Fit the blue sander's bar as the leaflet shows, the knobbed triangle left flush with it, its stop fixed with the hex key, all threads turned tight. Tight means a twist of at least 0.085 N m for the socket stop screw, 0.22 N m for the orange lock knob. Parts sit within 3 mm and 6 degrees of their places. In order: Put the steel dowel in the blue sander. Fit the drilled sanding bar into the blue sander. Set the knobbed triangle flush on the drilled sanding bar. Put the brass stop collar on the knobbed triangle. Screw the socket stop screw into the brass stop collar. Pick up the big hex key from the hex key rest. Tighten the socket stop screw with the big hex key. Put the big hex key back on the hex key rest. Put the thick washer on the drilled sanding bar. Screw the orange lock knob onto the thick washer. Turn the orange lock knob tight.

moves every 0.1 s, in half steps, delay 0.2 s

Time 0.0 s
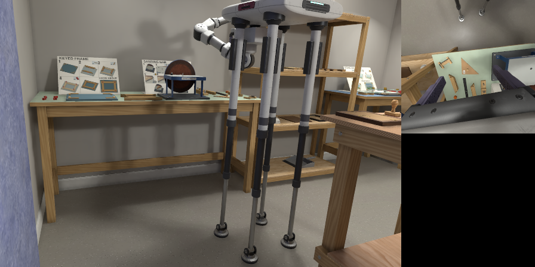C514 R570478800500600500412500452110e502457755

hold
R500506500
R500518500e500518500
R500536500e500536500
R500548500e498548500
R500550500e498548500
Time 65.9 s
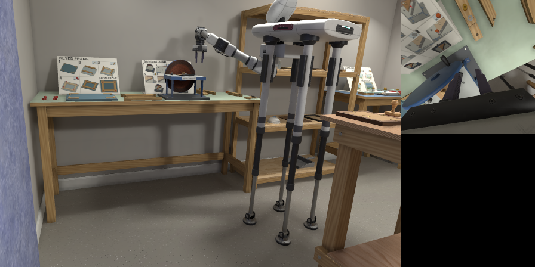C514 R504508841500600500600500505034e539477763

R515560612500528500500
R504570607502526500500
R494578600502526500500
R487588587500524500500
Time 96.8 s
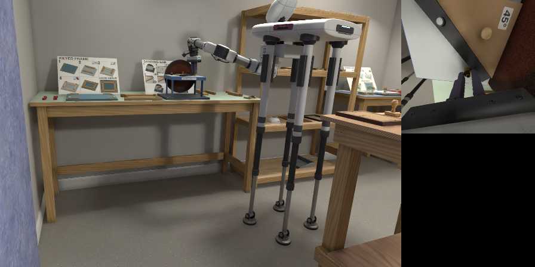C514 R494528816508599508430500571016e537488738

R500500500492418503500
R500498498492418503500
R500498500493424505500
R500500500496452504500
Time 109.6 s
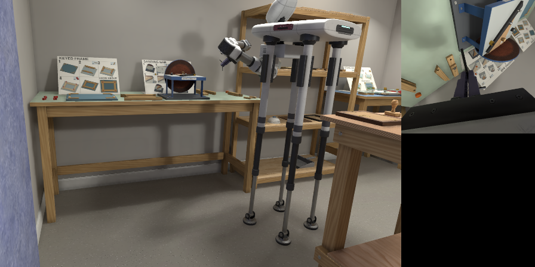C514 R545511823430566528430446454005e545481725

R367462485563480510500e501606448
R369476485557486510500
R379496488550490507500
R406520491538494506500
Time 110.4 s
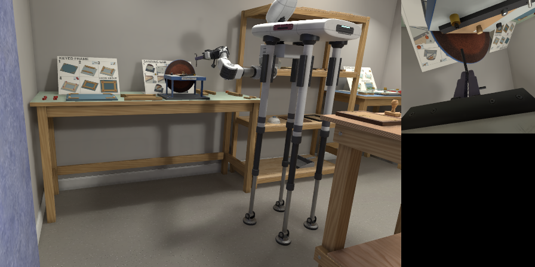C514 R494502816413523544455497411005e547519706

hold
R500502500500500498500
hold
hold
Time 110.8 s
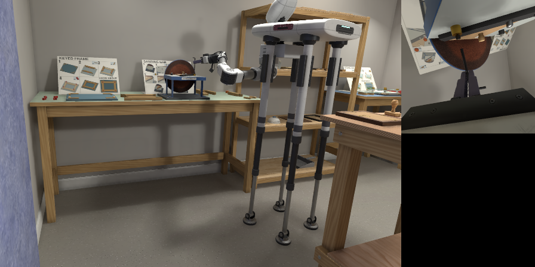C514 R492507817413520544455500411005e548524706

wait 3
R500508500
R502516500
R502518502
R500516502
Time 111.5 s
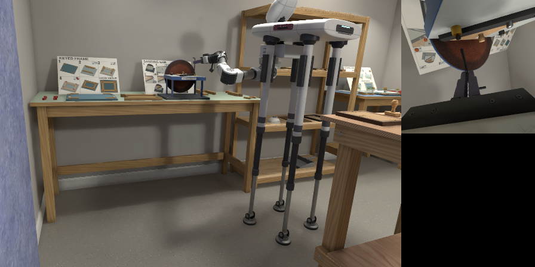C514 R492508817413521544455500411005e548525706

R500510500
hold
hold
hold
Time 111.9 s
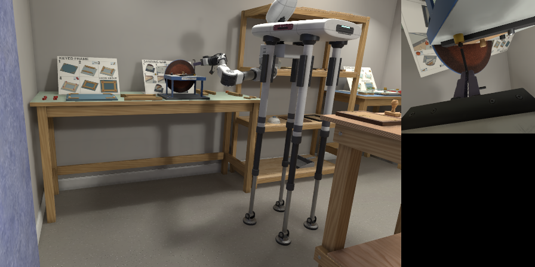C514 R492511817413521544455500411005e549527706

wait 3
R500502502
hold
R502504500
R502504498
R500504500
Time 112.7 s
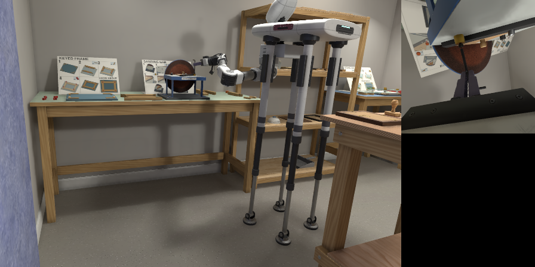C514 R492511817413521544455500411005e548527706

R500504500
R500506500
R500508500
hold
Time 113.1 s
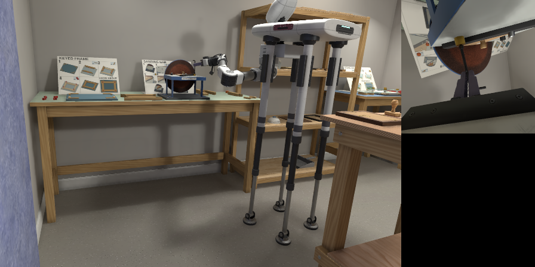C514 R493512817413521544455500411005e549528706

hold
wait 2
R500500500500500500515
hold
hold
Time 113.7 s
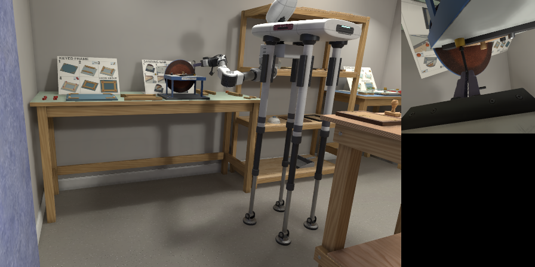C514 R493513817413520544455500411005e549528706

hold
R500500500
hold
hold
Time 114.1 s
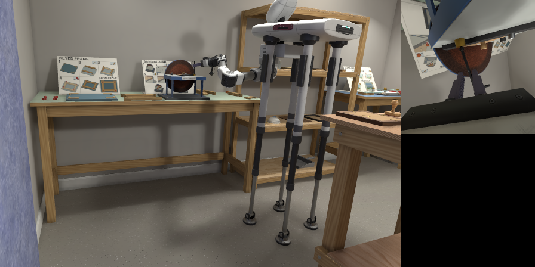C514 R493513817413520544455500411020e549528706

hold
R513496493
R530492485500498496510
R542488478506494480500e503490492
R549482475514492463500e495488506
R542474478519486450500e482470518
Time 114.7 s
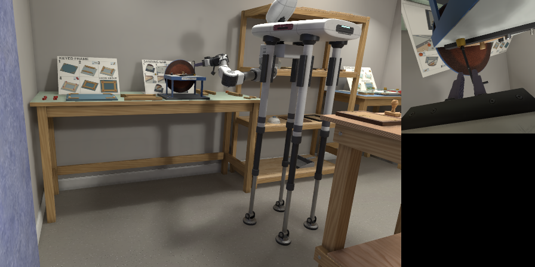C514 R497512815413523543456502410021e550528705

R532464483522480440500
R519458492520474436500
R506458497518470435500
R498462502516466437500e478410542
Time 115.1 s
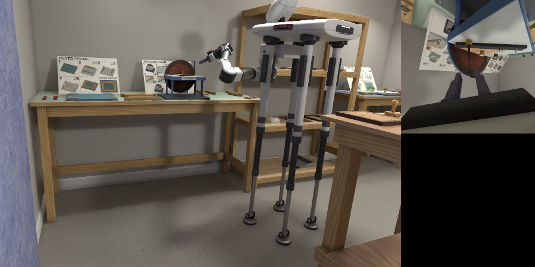C514 R505506811421548539473529408030e547522708

R493464505514464439500e497382526
R489464507512460441500e509372527
R485466509510456443500e512382537
R481470510505454444500e507402555
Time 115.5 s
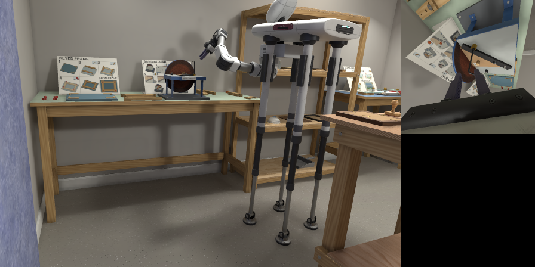C514 R504498811441576528514544411030e542503717

R477472512501452446500
R470482515497450449500
R468496517493448451500
R472520515488450457500
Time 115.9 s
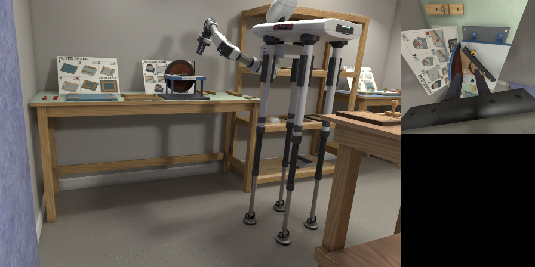C514 R500491813469594515559532426030e543482728

R479540510488454463500
R487546505490468475500
R496538500493482487500e495508512
R500522500e500500498
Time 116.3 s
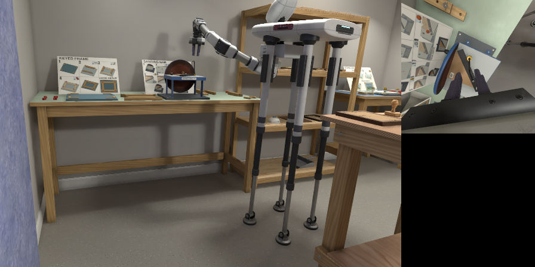C514 R494496816497600502587504451030e539479746

hold
R500502500500500500500
hold
hold
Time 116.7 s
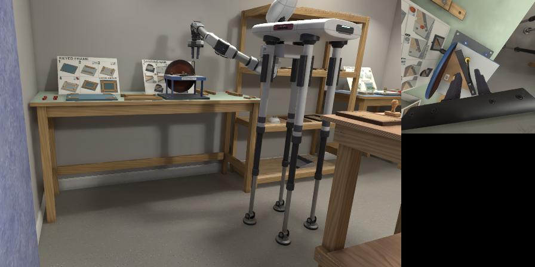C514 R494500816500600500589500455030e539480748

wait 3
R497506494508500497500
R495514487517500496500
R493522487517500496500
R496528496510500497500
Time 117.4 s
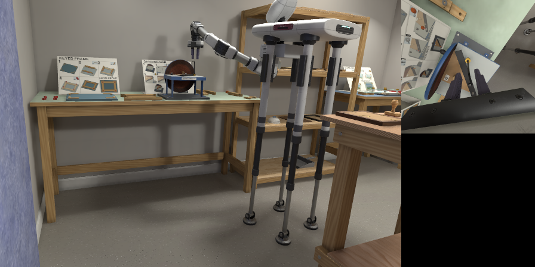C514 R494501815501600504589500455030e538480747

R500530500
R502526502
R500516500
hold
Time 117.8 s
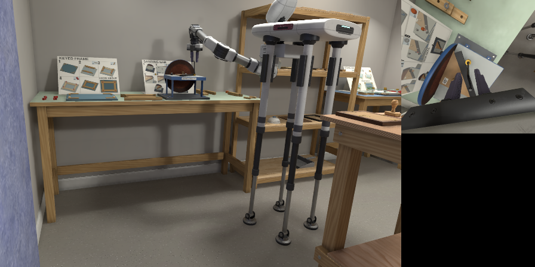C514 R494507814503599510589502455030e537486741

hold
hold
R500500500500500500470
hold
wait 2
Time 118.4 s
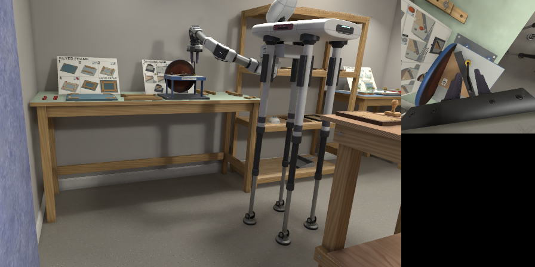C514 R493508814503599510590502455030e537487740

hold
hold
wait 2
R502500504496500502500
R503500508490500503500
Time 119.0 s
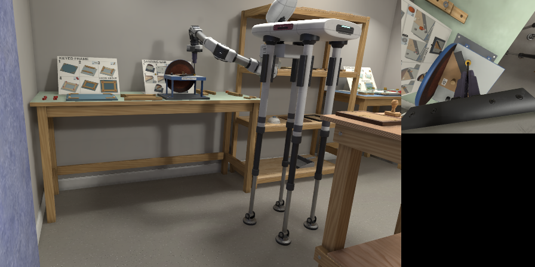C514 R493508814503599510590502455004e537487740

R503500510485500505500
R503500510487506505500
R501500506494542503500e503484514
R500500502498584500500e506486505
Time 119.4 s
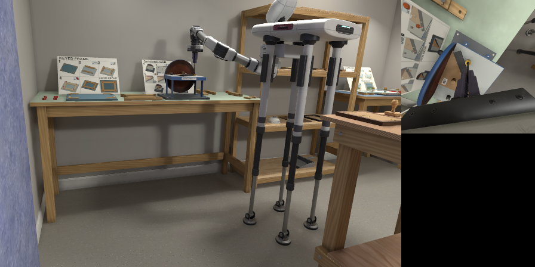C514 R494508816500600502589501455004e537485743

R500500502500604500500
R500500500502606500500
R500500500502606500500e498502498
R500500500500608500500e502492498
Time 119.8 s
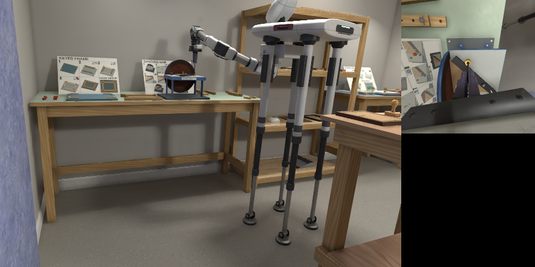C514 R494508816500600499548500413004e538483745

R500500502500608500500
R500500502500608500500
R500500500502606500500
R500500500502600500500
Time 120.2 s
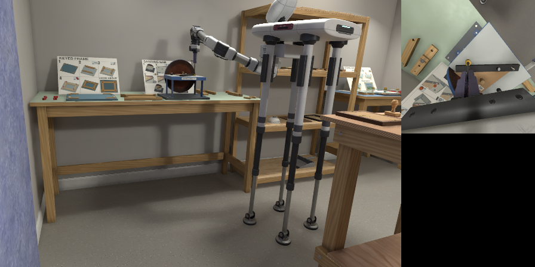C514 R494508816500600499472499404004e537483745

R500496500500564500500
R500494502500524500500
R500490500
R500490500502492500500
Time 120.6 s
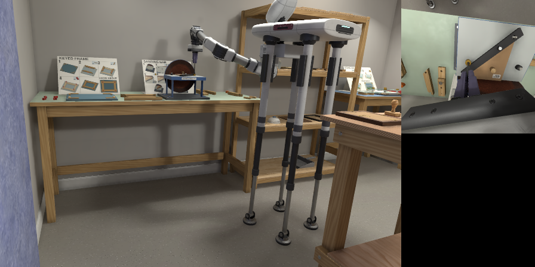C514 R494508816500600499424500435004e536486746

R500494500500456500500
R500498500500418500500
R500500500500400500500
R500500500500396500500
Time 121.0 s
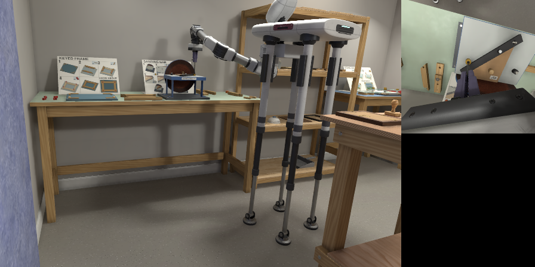C514 R494507816500600500439500420004e537485746

R500500500500394500500
R500500500500394500500
R500498500500396500500e510478497
R500500500500396498500
